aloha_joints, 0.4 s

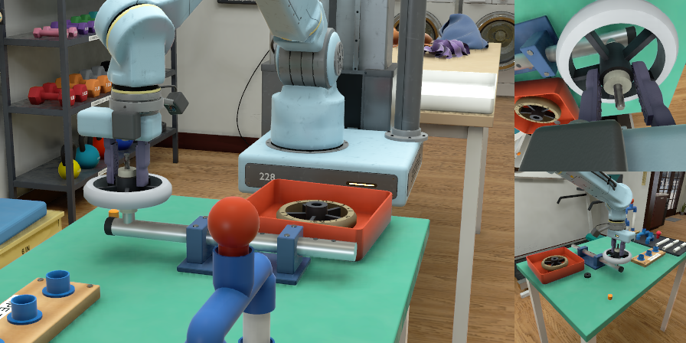R joints 2 50 -11 69 -10 72 -34, 690 -90 892, 0 0 -100, -1 -100 0, 31. Torso joints 462. Camera 1704 361 1198, -93 -26 -26, -27 96 1
[0.039, 0.874, -0.197, 1.211, -0.183, 1.259, -0.585, 0.43, 0.462]

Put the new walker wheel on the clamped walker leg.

[0.039, 0.873, -0.197, 1.212, -0.183, 1.260, -0.585, 0.64, 0.462]
